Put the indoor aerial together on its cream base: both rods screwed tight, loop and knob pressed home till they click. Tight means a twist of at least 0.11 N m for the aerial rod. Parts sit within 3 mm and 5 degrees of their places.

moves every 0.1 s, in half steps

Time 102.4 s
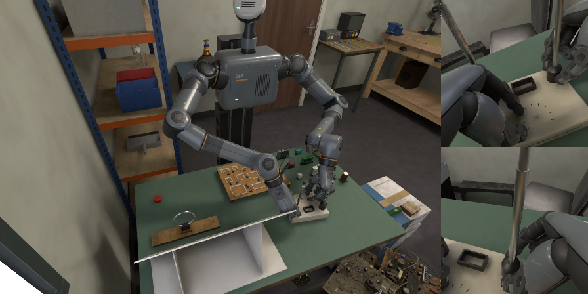C539 R569683383547588511512507401007t515530623i525563624m506544573r487541564e460616429 L589685403459591500480490597003t517467623i525439625m506456575r487460566e642643509

R499502499501522501500i498476490m500500497r500500497
R499502501500530500500t506526490i498474488m500500497
R499502501500534500500t507527490i498472487m500500497r500500497e517514499
R497504500501534501500t507522493i498476490m500500497
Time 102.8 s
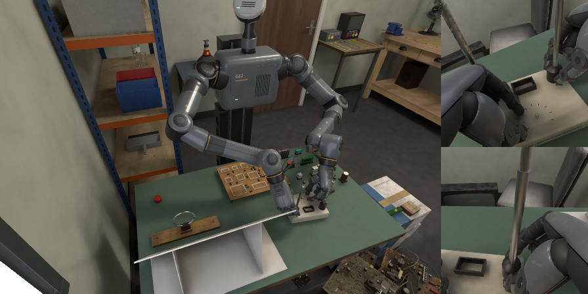C539 R569683384548587502492507401006t513531623i525563625m506544569r487541561e462619429 L589685403459591500480490597003t517467623i525439625m506456575r487460566e642643509

R497502500501534501500t508523491i498474488m500500497r500501497 Lt496522502i501494502
R496502502501534501500t509525491i498473487m500500497
R496502502500526503500t510524491m500500497r500501498
R500502497500492500500t511523492m500501498r500501498 L499502499500500500500
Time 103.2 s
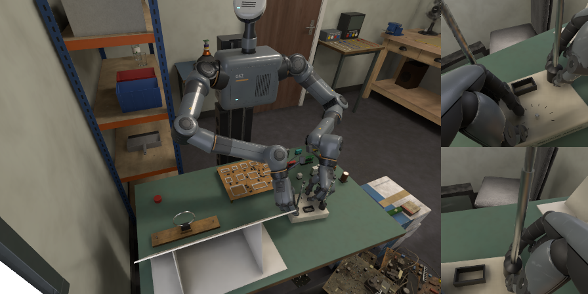C539 R569683384548587493472508404005t511532622i525563625m506544565r487542558e466623429 L589685402459591500480490597003t517468623i525440625m506456575r487460566e642643509

hold
Lt498508501
Lt502487499i500498500
Rt512523491m500500499 L500504500t503482499
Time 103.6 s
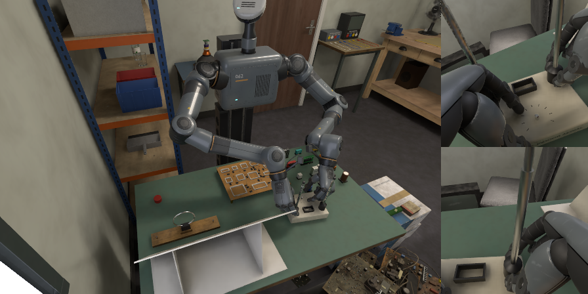C539 R569683384548587496477508403005t512532622i525562625m506545564r486543556e464622429 L588684402459591500480491597021t514483625i525436626m506456575r487460566e642643509

Rt512522492i498474488 Lt503485498i500499500
Rt512521493i498475489 L500506500
L501510499t502490498i500502500
L501516499i500503500
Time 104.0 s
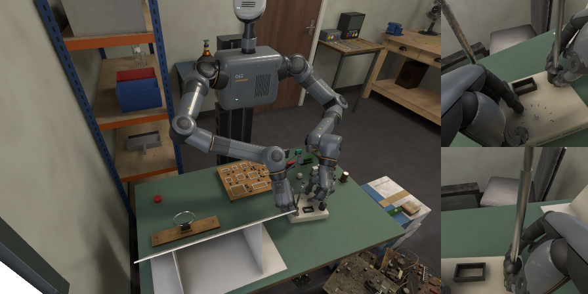C539 R569683384548587495477508403006t513531622i525562625m506545563r486543556e464622429 L588685402459591500480491598006t517469624i525436626m506456575r487460566e642643509

L501518501t501498500
Rt512520493i498476489 L502520504i500501500
Rt513520493 Li500501499
R504500498500502500500 Li500502499
